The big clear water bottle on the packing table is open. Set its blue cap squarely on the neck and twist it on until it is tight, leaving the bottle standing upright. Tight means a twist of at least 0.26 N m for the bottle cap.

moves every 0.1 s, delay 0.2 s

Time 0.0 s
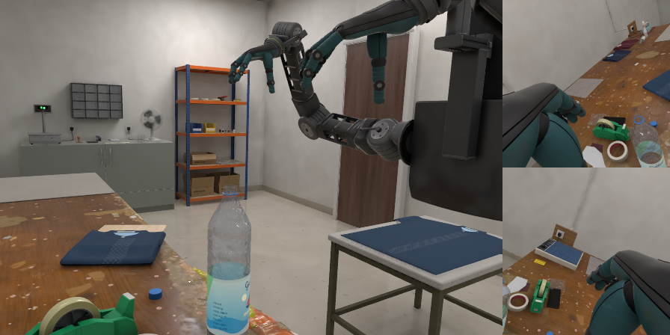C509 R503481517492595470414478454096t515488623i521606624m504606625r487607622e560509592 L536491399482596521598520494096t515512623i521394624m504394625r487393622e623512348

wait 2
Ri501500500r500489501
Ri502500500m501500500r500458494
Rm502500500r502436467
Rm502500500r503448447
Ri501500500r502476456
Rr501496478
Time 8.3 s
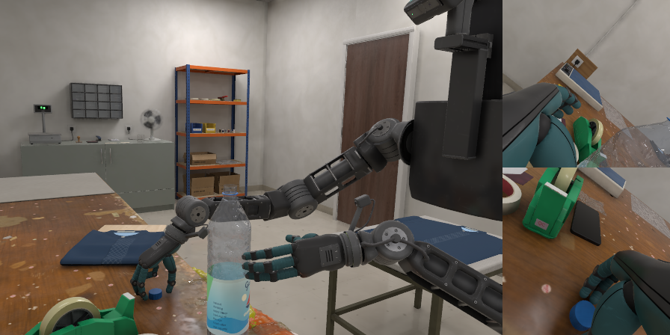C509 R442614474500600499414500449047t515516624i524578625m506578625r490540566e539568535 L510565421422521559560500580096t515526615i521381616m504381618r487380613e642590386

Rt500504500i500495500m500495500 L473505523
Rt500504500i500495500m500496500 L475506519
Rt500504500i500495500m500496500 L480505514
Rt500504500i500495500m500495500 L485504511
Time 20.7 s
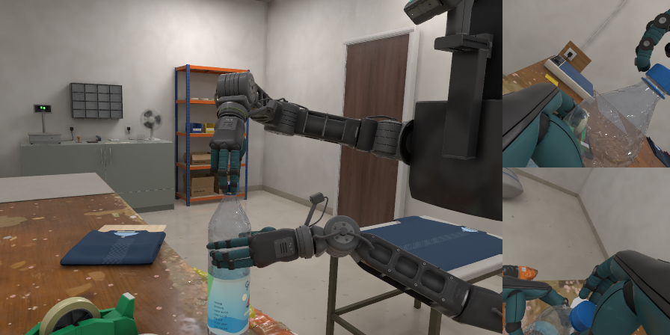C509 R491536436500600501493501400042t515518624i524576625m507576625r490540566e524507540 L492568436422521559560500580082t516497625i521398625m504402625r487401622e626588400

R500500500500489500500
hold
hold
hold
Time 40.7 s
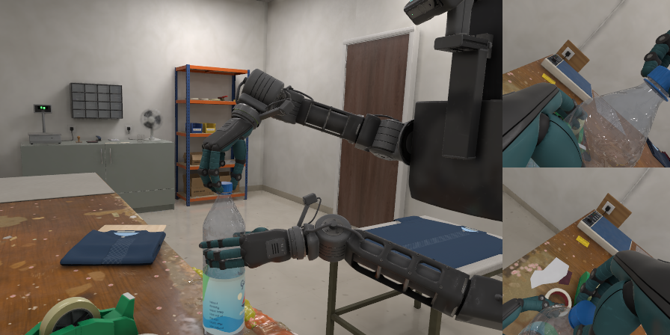C509 R488537436500600500417500444023t512528624i525565625m506567625r490541559e527496540 L488568436422520560561500579083t515502625i521400626m505407626r488407622e618576384

R500500500500527500500
R500500501501526500500t515530488i497489496r500501499
R500500501501521500500t518531488m499482492e502491482 Lt499478501m500509499r499505501
R500500500500498500500t521531488m498481492r500501499 L500499500500500500500
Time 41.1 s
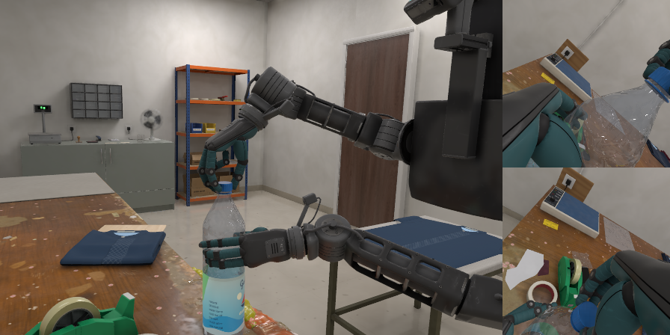C509 R488537436500600499403500476022t504528623i525562624m507568625r490541557e527492533 L488568437423520560562500579083t514502625i522400626m505407626r488407622e618576384

hold
Rt522531488r500501499
L501500500t501478501r500504500
Rt521532487i497488496
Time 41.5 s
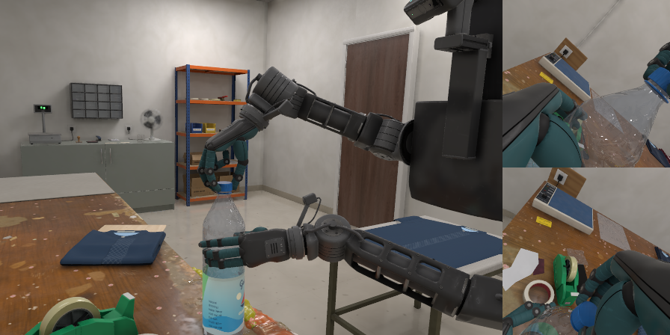C509 R488537436500600499403500478022t507528623i525563624m506568625r490543556e527491532 L488568437424520561563500578083t513502625i521400626m504407626r487406622e618576384

Rt518528490i497490497m500484494
Rt508512498i499496499m500493498
Rt499499500i500501500m500501500
Rt500497500i500502500m499503500 Lt502479501i499504501r500505501
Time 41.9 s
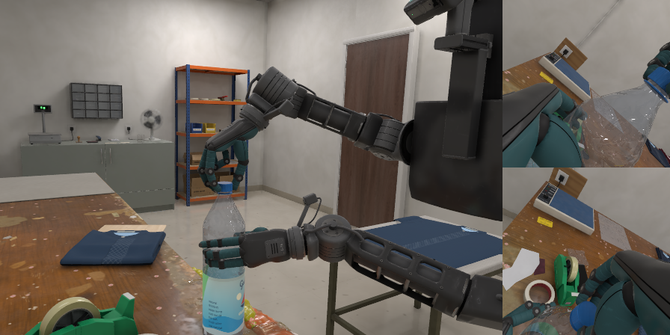C509 R488537436500600499403500477023t508528623i525564625m506568625r490543555e527491532 L488568437424520561563500578083t513501625i521400626m504407626r487406622e618576383

Rt501496500i500505500m499505500
Rt505489500i500512500m500510499r500498504
Rt507490501i500514501m500507500r500497506
Rt506494501i499508501m501503500r500498507
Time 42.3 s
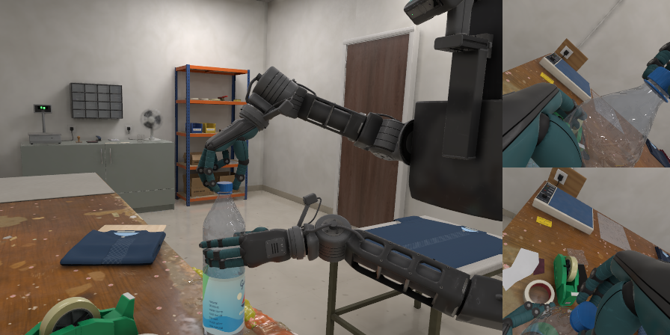C509 R488537436500600499402500478031t507524623i525567625m506572625r490543555e527491532 L489568437423520561562501578083t514501625i521400626m504407626r487406623e618576384

Rt504499500i499502500r500499506
Rt502502500i499498500r500500505
hold
Rt501501500
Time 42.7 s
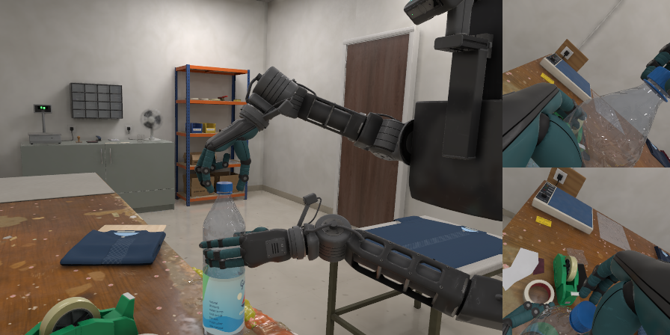C509 R488537436500600499402500478046t514516624i524577625m506577625r490540563e527491532 L489568437423520560562501579083t514501625i520400626m504407626r487406623e618576384

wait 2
R500494500t500490500i500510500m500509500 Lt501487501i500503501m500506500r500502500
R501487500t500487500i500513500m500513500 Lt500498500i500501500m500501500r500501500
R502474502499500501500 Lt500502500i500498499m500498500r500498500
R505466504498499503500 Lt500503500i500496498m500496500r500496500
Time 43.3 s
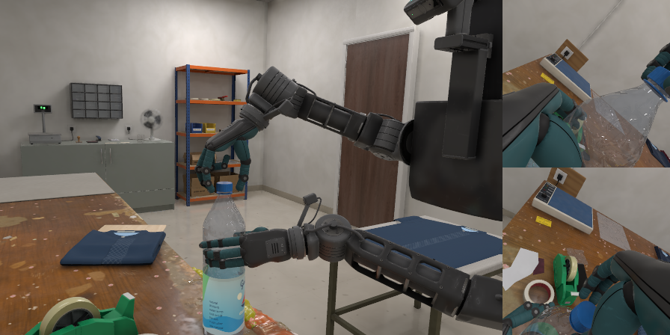C509 R488536436500600500402500478047t515516624i524578626m507578625r490541566e527491532 L489568437423520560562501579083t514501625i520400626m504407626r487406623e618576384

R512465510496497507500 L500501501t501507499i500491496m500488500r500492500
R520472515494495511500 Lt502516493i500477486m500479493r500481494
R524482519492495513500 Lt507524486i500472479m500477490r501478491
R525488519491495513500 L500500500t503519489i500478482m500485491r501485492
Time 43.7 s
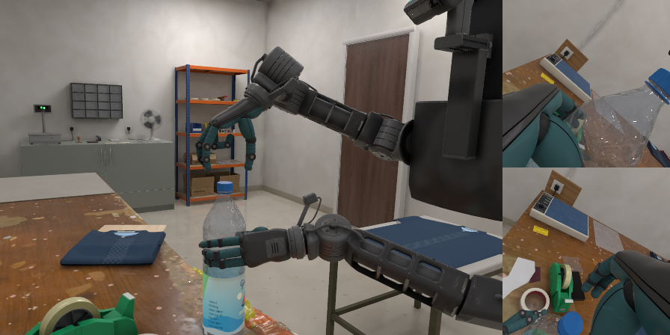C509 R490524438495600497403495477069t515505624i524589626m507589625r490541566e529488535 L488568437423520560562501579093t513508624i521398625m504402626r487402623e618576384

R525492519491494513500e510505538 L503499497t498508494i501494495m500491495r500490494
R525493519492494513500 L507498493t496500500i501505506
R524494518492495512500 L515497488i500508508m500498499
R521495516493495511500 L521495483t500499500
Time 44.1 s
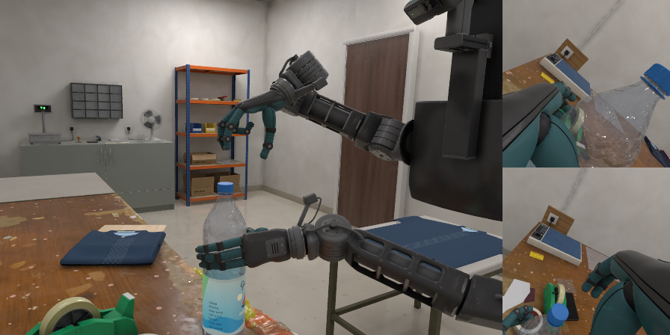C509 R499518445478596484408474472070t515505624i524589626m507589625r490541566e532489550 L489568437423520561562500579096t517530613i521371607m504380616r488381614e618576384

R516496511495496508500 L526493479e522500475
R510498507497498505500 L528492478e524498473
R504499503498499503500 L529492477e526497473
L529492477e527497476
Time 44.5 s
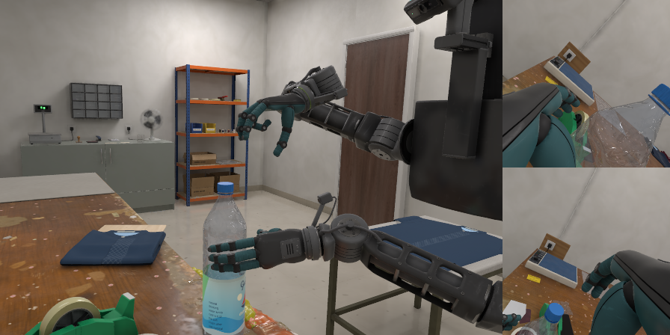C509 R507516451465590473415457469070t515505624i524589626m507589625r490541566e536493562 L497566431423520560562500579096t515529613i521379614m504378616r487378612e625577377

L528493478e527496477
R500500500 L525494481e524496480
L518495486
L511496491
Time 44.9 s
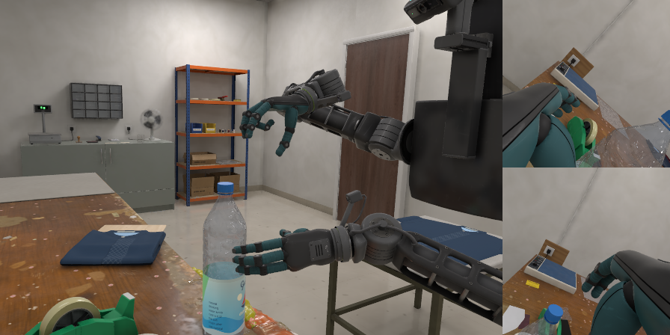C509 R508516451462588471417454469070t515505624i524589626m507589625r490541566e537494564 L508563421423520560562500579096t515528613i521379615m504378616r487378612e636575367

L505498496
hold
hold
hold
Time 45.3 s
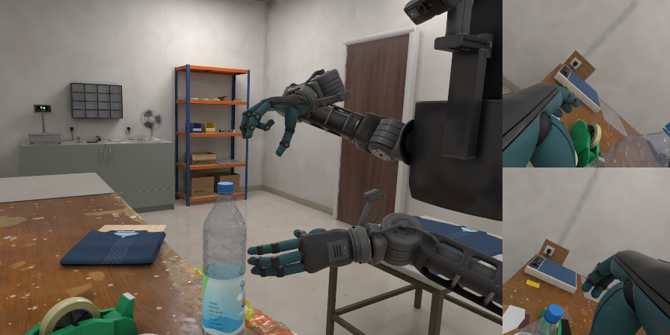C509 R508516451462588471417454469070t515505624i524589626m507589625r490541566e537494564 L514561417423520560562500579096t515528613i521379615m504378616r487378612e641574363

hold
hold
hold
hold
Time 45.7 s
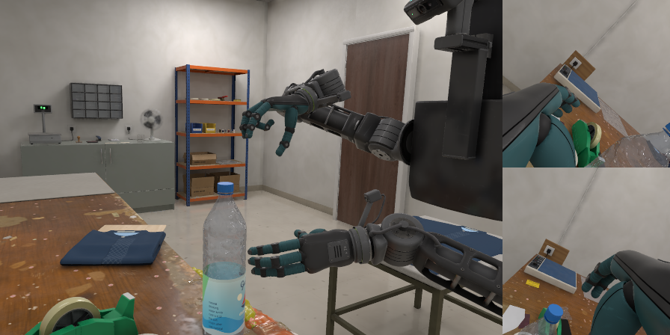C509 R508516451462588471417454469070t515505624i524589626m507589625r490541566e537494564 L514561417423520560562500579096t515528613i521379615m504378616r487378612e641574363

hold
hold
hold
hold
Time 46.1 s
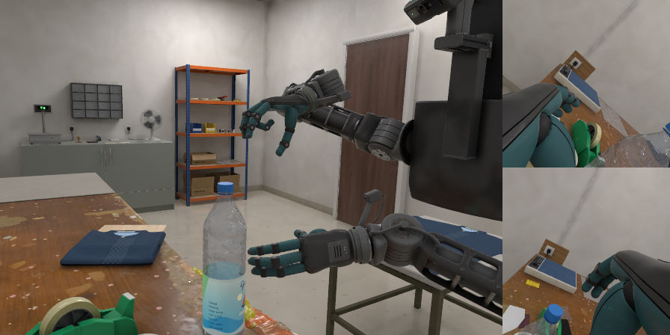C509 R508516451462588471417454469070t515505624i524589626m507589625r490541566e537494564 L514561417423520560562500579096t515528613i521379615m504378616r487378612e641574363

done
